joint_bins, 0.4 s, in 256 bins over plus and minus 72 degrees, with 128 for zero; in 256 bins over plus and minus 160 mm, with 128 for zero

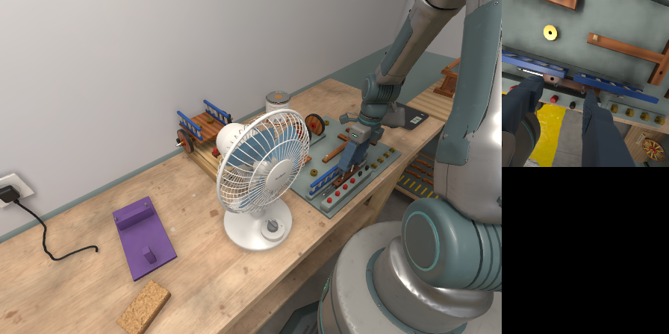R joints 54 30 124 0 26 136, 289 -349 87, 0 1 -100, -17 -99 -1, 66. Torso joints 273. Base. Camera 135 322 658, 49 -52 -70, -75 -66 -4

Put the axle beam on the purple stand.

128 129 128 128 127 128 186 128 128 128 128
